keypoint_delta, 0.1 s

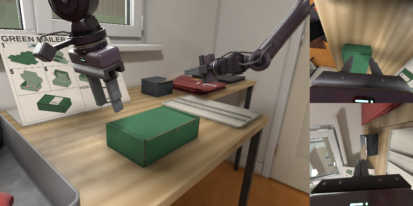R 147 139 913, -74 26 62, 19 97 -18, 0. L -94 141 443, 21 95 22, -74 0 67, 48. Base. Camera 276, 1 30 95, 100 -4 0

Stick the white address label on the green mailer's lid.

R500490453500500500500500500 L500500500 B500500500
